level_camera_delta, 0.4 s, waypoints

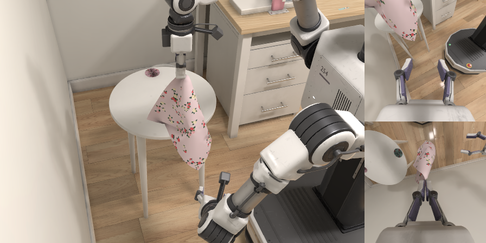R -4 620 834, 0 100 0, 8 0 -100, 1. L 87 891 623, 4 58 82, 96 21 -20, 60. Camera 1662, 0 70 72, 100 0 0

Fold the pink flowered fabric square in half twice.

R500500500500438500501 L470485512534476488500
